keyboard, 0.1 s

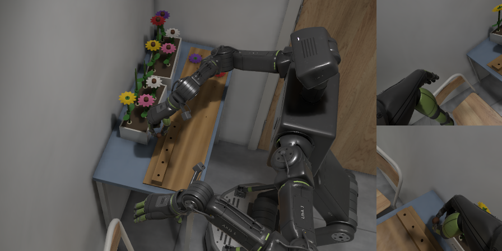R -40 1315 958, 2 99 -10, -99 1 -15, 6, tips 15 31 125, 16 60 126, 6 44 68, -10 41 60, -22 41 54. L -21 1183 567, 0 100 0, 97 0 -25, 96, tips 15 12 123, 21 -106 124, 4 -106 125, -13 -107 122, -28 -104 102. Base. Camera 2254, 4 80 60, 100 -5 0

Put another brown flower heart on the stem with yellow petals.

R> a12 r13 w15 e1 x6
